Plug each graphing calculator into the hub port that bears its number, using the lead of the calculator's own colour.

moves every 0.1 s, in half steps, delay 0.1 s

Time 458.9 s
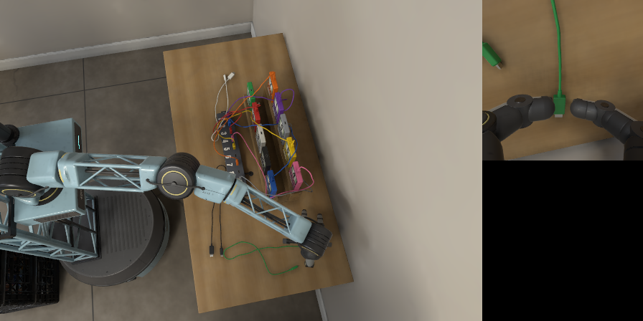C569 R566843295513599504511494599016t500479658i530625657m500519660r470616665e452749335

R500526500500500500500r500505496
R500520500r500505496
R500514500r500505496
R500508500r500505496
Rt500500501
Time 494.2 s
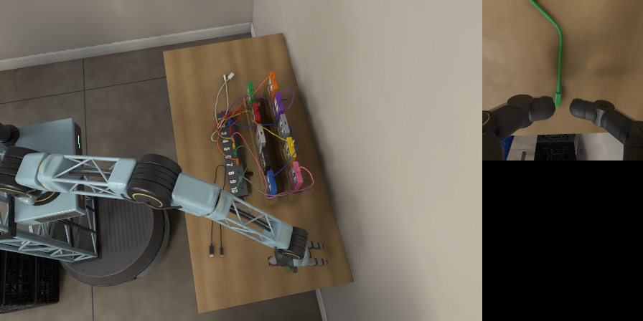C569 R545839281508599489598494517016t500479658i530625657m500518660r470624657e443715320

R497500489500502500500 B500500506
R496500487 B500500507
R496500484500502500500 B500500507
R496500479 B500500508
R494500475500504500500 B500500509
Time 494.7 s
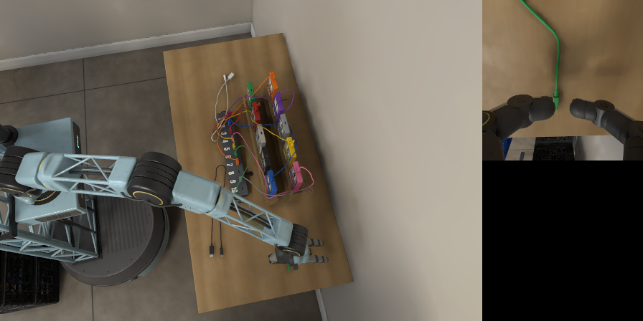C569 R545839283508599489598494518016t500479658i530625657m500518660r470624657e443715322

R493500473 B500500511
R494500472499504501500 B500500511
R493500467499504501500 B500500512
R492500463500504500500 B500500513
R492498463501504499500 B500500514
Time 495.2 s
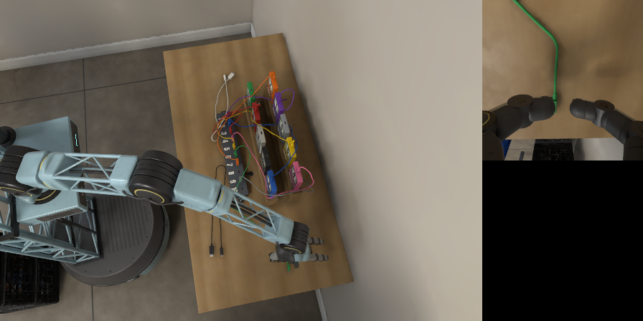C569 R546840284508599488598495519016t500479658i530625657m500518660r470624657e443716323

R492498460499506499500 B500500515
R490500456499506499500 B500500515
R490498453500506500500 B500500516
R489498449500506500500 B500500517
R489500449500506500500 B500500518
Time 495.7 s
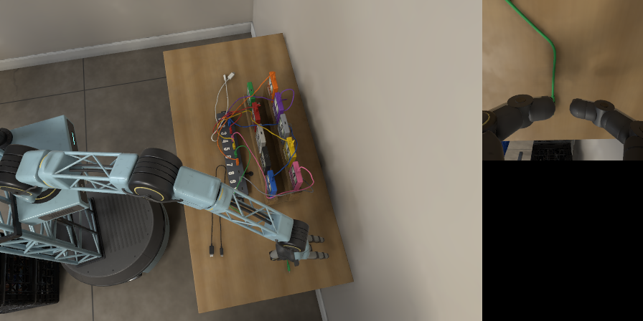C569 R546839286509599489598494519016t500479658i530625657m500518660r470624657e443716325

R487500448500506500500 B500500519
R487500442500506500500e499504479 B500500519
R486500441500508500500 B500500520
R486500441500508500500 B500500520
R484500436500508500500 B500500521
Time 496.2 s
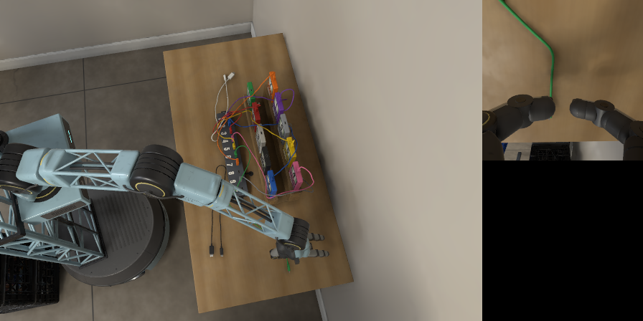C569 R546839288509599489598494520015t500479658i530625657m500518660r470624657e443717327

R484500434500508500500 B500500521
R484500434500508500500 B500500522
R486500432499508501500 B500500523
R484500431499508501500 B500500523
R483500429500510500500 B500500523
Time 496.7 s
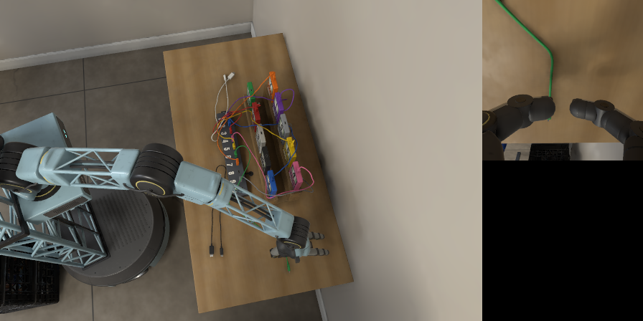C569 R547839289508599489598494521015t500479658i530625657m500518660r470624657e443718329

R483498424500510500500 B500500524
R484500425500510500500 B500500525
R484500425500510500500 B500500525
R483500421499510499500 B500500524
R483498418499510499500 B500500524
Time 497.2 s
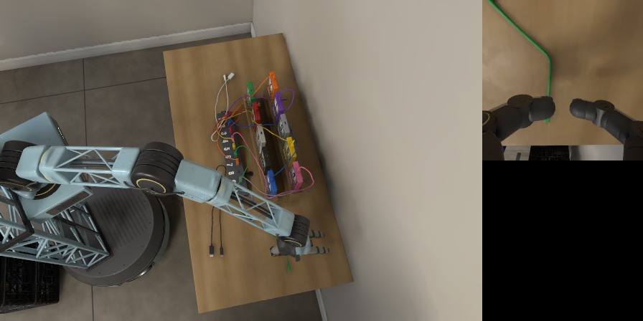C569 R547839290508599489598494521015t500479658i530625657m500518660r470624657e443719330

R483500421500510500500 B500500525
R483500421500508500500 B500500525
R483500421500508500500 B500500525
R483498421500510500500 B500500525
R483498421500510500500 B500500526
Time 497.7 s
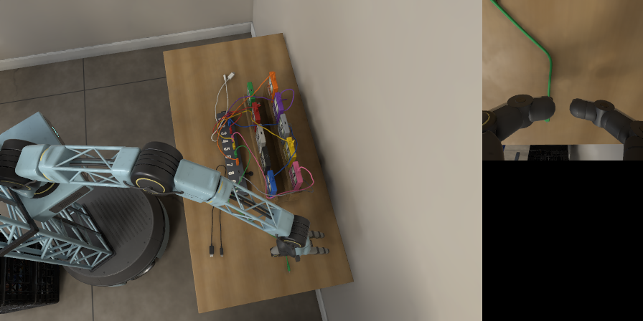C569 R547839290509599489598494521015t500479658i530625657m500518660r470624657e443720331

R482500419500510500500 B500500526
R482500419500510500500 B500500525
R482500417500510500500 B500500525
R482500417500510500500 B500500525
R482500419500510500500 B500500525
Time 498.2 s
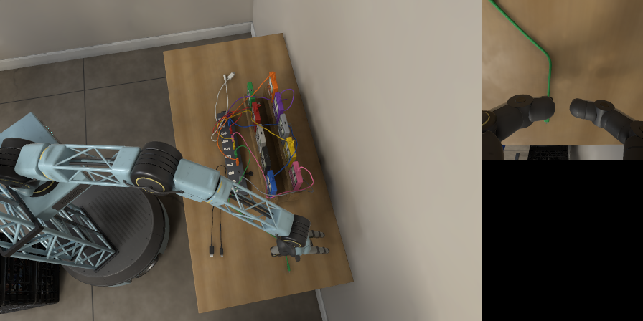C569 R547839290509599489598494521015t500479658i530625657m500518660r470624657e442721331

R483500421499510499500 B500500524
R483500421499510499500 B500500524
R482498419499510501500 B500500524
R483498421499510501500 B500500524
R483500424500510500500 B500500523
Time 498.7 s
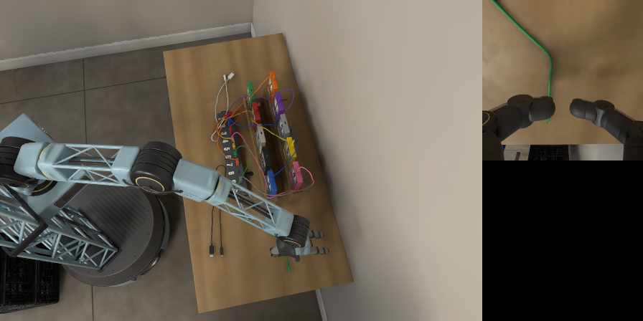C569 R547839289508599489598494521015t500479658i530625657m500518660r470624657e442723332

R483500424500510500500 B500500523
R484500425500510500500 B500500522
R484500428500510500500 B500500522
R483500429500508500500 B500500521
R483498429500508500500 B500500521
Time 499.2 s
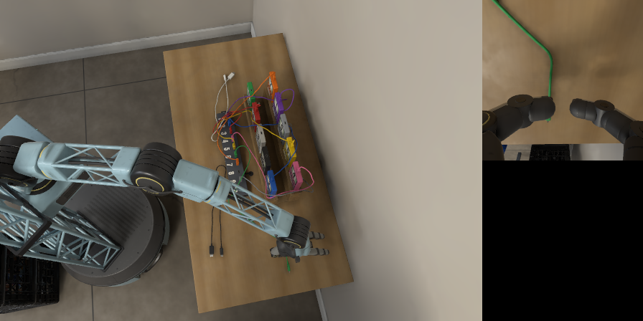C569 R547839289508599489598494520015t500479658i530625657m500518660r470624657e441725332

R484498431499508499500 B500500520
R487500434499508499500 B500500519
R486500435500508500500 B500500519
R486500435500508500500 B500500518
R486498441500508500500 B500500518
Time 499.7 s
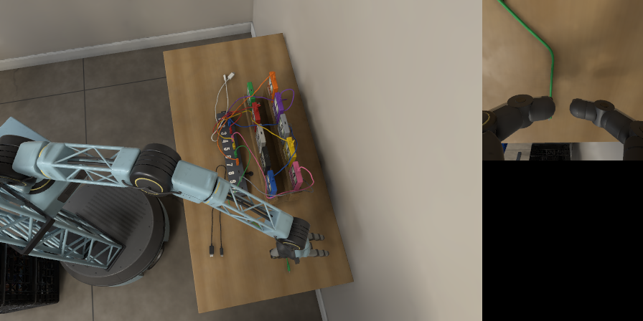C569 R546839288508599489598494520015t500479658i530625657m500518660r470624657e440726332

R487498442500508500500 B500500517
R489500443500506500500 B500500516
R487500445500506500500 B500500515
R487498448500506500500 B500500514
R487498451500506500500 B500500513
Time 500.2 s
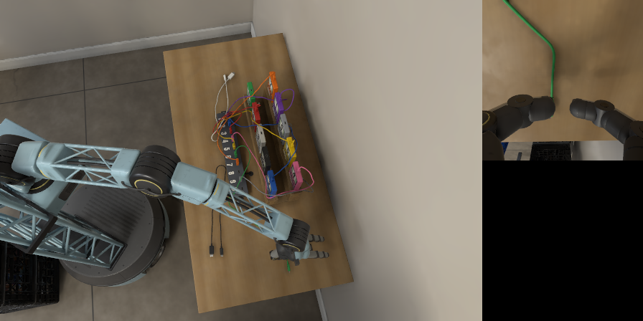C569 R546839287508599489598494520015t500479658i530625657m500518660r470624657e440728331

R489500455500506500500 B500500512
R490502456500506500500 B500500512
R492500460500506500500 B500500511
R492500463 B500500510
R492498466499504499500 B500500509
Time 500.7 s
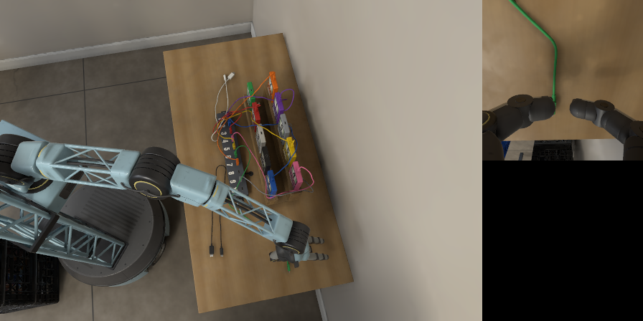C569 R546839285508599489598494519015t500479658i530625657m500518660r470624657e439729330

R493498467499504499500 B500500508
R493498470500504500500 B500500507
R493500473 B500500506
R494500477500504500500 B500500505
R494500480 B500500504
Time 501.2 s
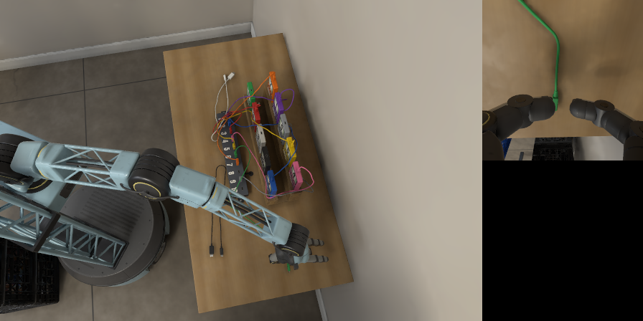C569 R545839283508599489598494518015t500479658i530625657m500518660r470624657e439729330

R496500484
R497500486500502500500 B500500502
R497498489
R497498492
R496498490 B502500500
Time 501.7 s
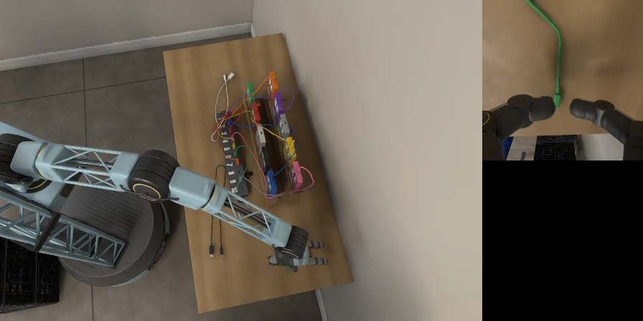C569 R545839281508599489598494517015t500479658i530625657m500518660r470624657e439730329

R496500490 B503500499
R497500492 B505500499
R494500489 B506500500
R493500487 B507500500
R493500484e501502501 B508500500
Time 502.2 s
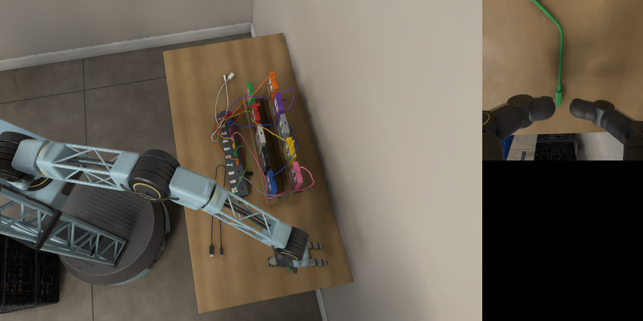C569 R544839280508599489598494517015t500479658i530625657m500518660r470624657e439729329

R492498480e503502500 B510500500
R493500482e497498492 B511500500
R492498477 B512500500
R489498475 B513500500
R489498475 B514500500
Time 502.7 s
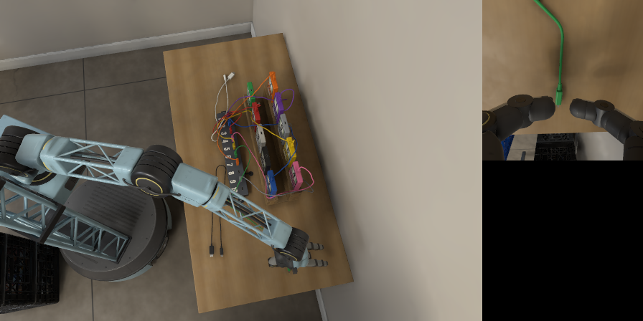C569 R544839280508599489598494517015t500479658i530625657m500518660r470624657e441729333

R489500475 B515500500
R487500470 B516500500
R487500470 B516500500
R486500472 B516500500
R486500472 B516500500
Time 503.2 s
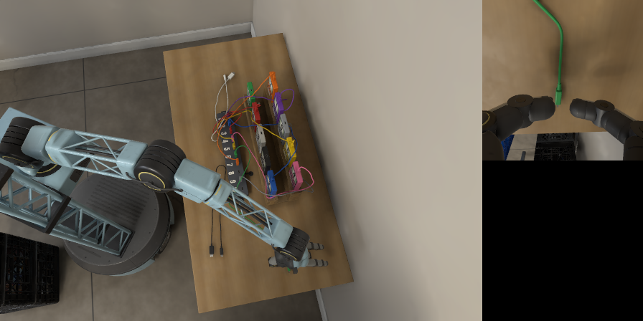C569 R545839280508599489598494517015t500479658i530625657m500518660r470624657e443728335

R486498469 B517500500
R487498467 B517500500
R489500469 B517500500
R487500470 B516500500
R487500470 B516500500
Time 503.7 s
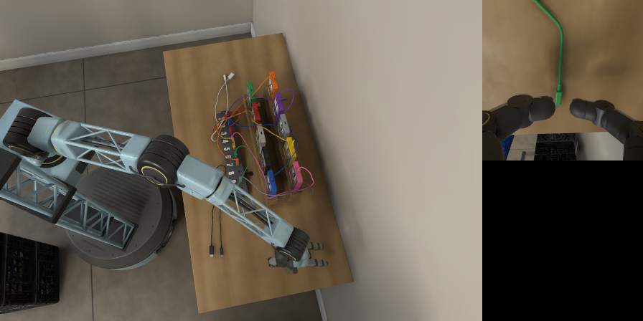C569 R545839280508599489598494517015t500479658i530625657m500518660r470624657e445728339

R487498470 B516500500
R489498475 B515500500
R489498475 B514500500
R489500475 B513500500
R490500476 B513500500
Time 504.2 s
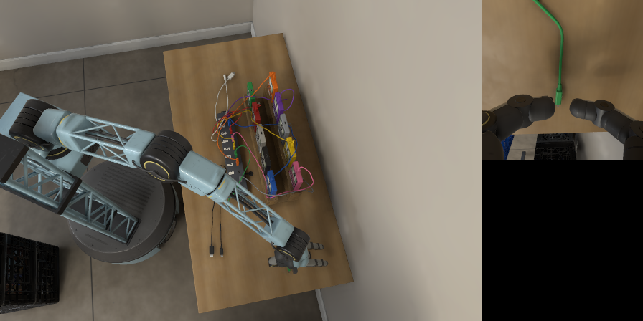C569 R544839280508599489598494517015t500479658i530625657m500518660r470624657e446727342

R492500480 B512500500
R493498482 B510500500
R492500483 B509500500
R493500484 B508500500
R494500489 B507500500
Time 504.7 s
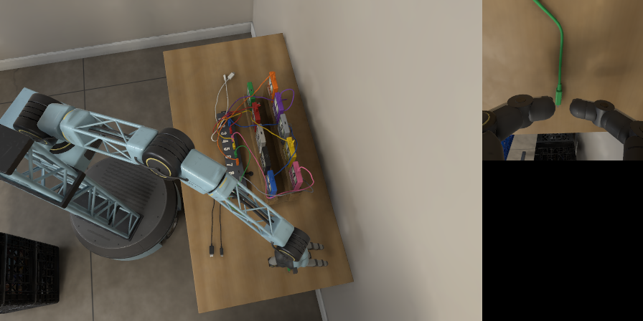C569 R544839280508599489598494517015t500479658i530625657m500518660r470624657e448728345

R496498490 B505500500
R496500493 B504500500
R497500497
hold
hold
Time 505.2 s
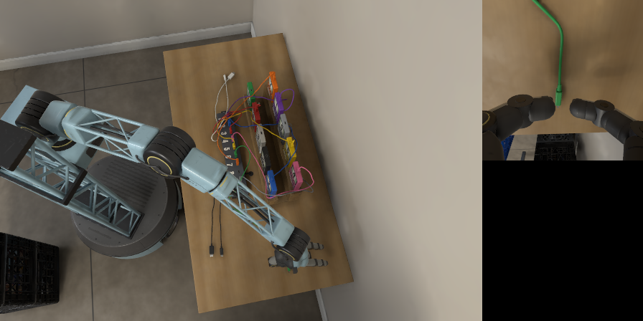C569 R544839280508599489598494517015t500479658i530625657m500518660r470624657e448728346

R499518501500502500500
R499538504500504500500
R497544503
R499534501
R499526501
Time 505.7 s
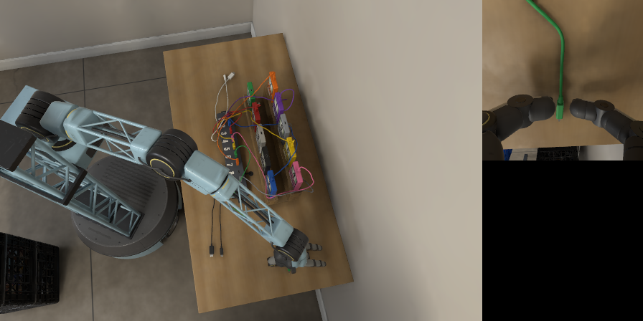C569 R544847280508599488599494515015t500479658i530625657m500518660r470624657e449732346

R500520500
R500510500
hold
hold
R501502499t500499501
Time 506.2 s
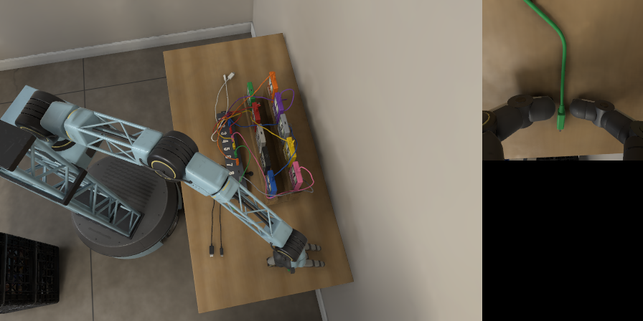C569 R544850281508599488599494515015t500480657i530625657m500518660r470624657e450734345

R500502497
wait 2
Rt500501501m500498500
Rt500504501m500495500
hold
Rt500504501m500495500
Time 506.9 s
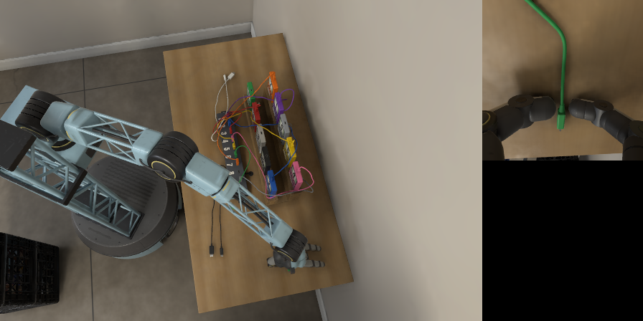C569 R544850280508599488599494515012t500481657i530625657m500516660r470624657e450735345

Rt500503500m500495500
Rt500503500m500495500
Rt500503500m500495500
Rt500499501m500499500
Rt500502499i500498502m500496498r500498502
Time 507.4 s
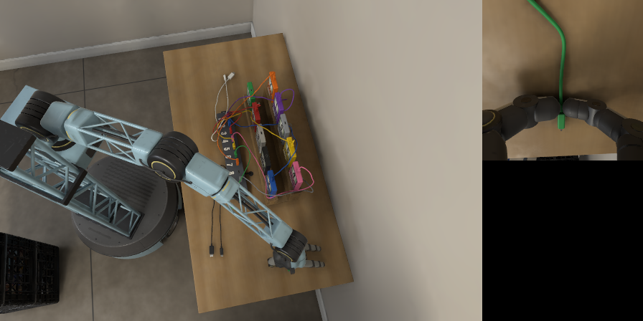C569 R544850280508599488599494515001t500485658i530625657m500510661r470624657e450735345

Rt500504498i500493506m500493496r500493506
Rt500505498i500493506m500491495
R500496500i500492506r500492506
R500488500500500497500i500492506r500492506
R500480500501500490500i500492506r500492506
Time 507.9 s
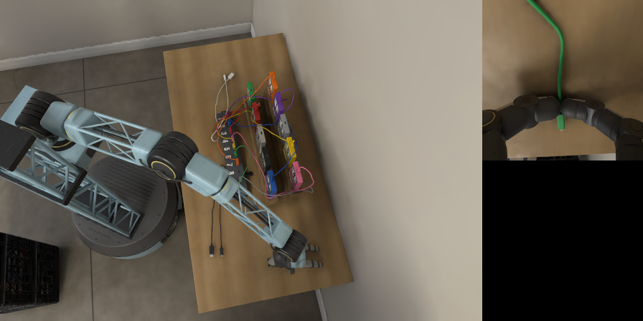C569 R544850280508599488599494515000t500485658i530618663m500508659r470617663e450734345

R497474500503498486500t500503499i500492505m500496498r500492505
R497474500501498484500t500502499i500492505m500497498r500493504
R499476501503498486500i500494504
R499484501i500496502r500496502
R499494499500500497500r500498501
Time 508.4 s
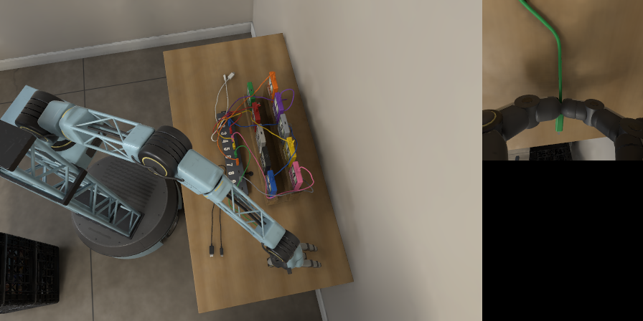C569 R544844280519598490597482517000t500486657i530606671m500507660r470606671e446722344

hold
hold
R493476504
R486448511
R479414521500498500500i500501500m500496498
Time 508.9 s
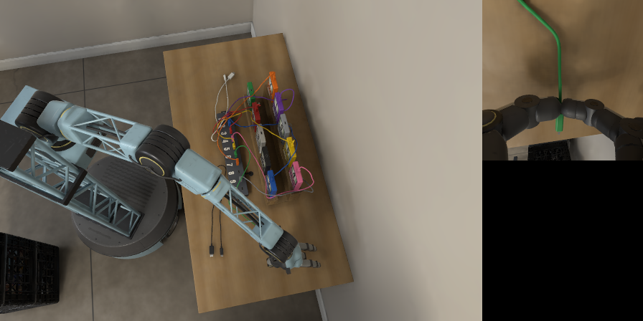C569 R543840281521597490597481516000t500486657i530603672m500507660r470604672e444716345

R473396527500496500500
R470386530500490500500
R467386533501482501500t500503499i500498501m500495498r500498501
R469388537501478504500i500496502m500494497r500495502
R470392541501476504500t500504498i500495503r500494503
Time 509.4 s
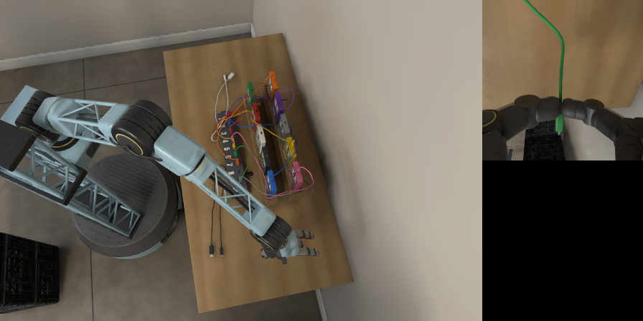C569 R536815288522597491595480524000t500486658i530604672m500507660r470604672e435695350

R469394545499470504500t500505498i500494503m500492496r500494503
R467394547499468504500t500506497i500495502m500492495
R467398552500464506500r500497502
R467402558500462506500i500497501m500491495r500498501
R467406561499458504500
